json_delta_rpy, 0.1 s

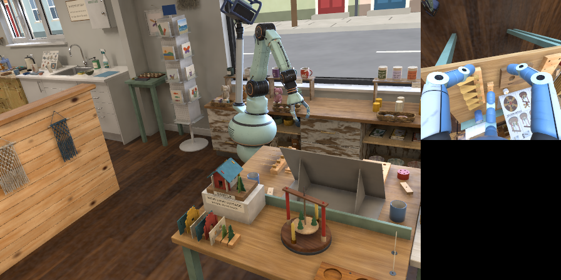R 51 -417 180, 6 -33 -94, 11 -93 34, 65, tips 0 -40 147, 35 20 147, -35 20 147. Base. Camera -887 -2099 987, 20 88 -42, 95 -29 -14

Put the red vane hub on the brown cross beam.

{"base": {"forward": 31.2, "left": -10.5, "turn_left": -3.4}}
